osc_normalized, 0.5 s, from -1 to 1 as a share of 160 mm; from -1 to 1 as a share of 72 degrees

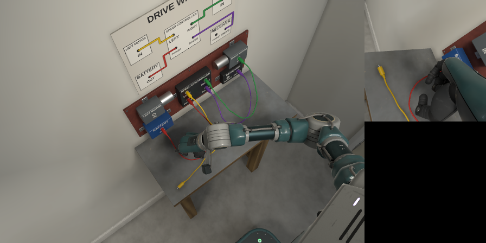R 514 -10 125, 0 -4 -100, 78 63 -2, 11, tips 17 29 107, 17 66 108, 6 44 74, -10 40 66, -21 39 60. Base. Camera 180 146 1112, 42 -19 -89, -60 -79 -12

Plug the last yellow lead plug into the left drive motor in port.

[-0.199, 0.293, -0.437, 0.333, 0.126, -0.374, 0.76, 0.000, 0.000, 0.000, 0.000, 0.000, 0.000, 0.000, 0.000, 0.000, 0.000, 0.000, 0.000, 0.000, 0.000, 0.000, 0.000, 0.000, 0.000]
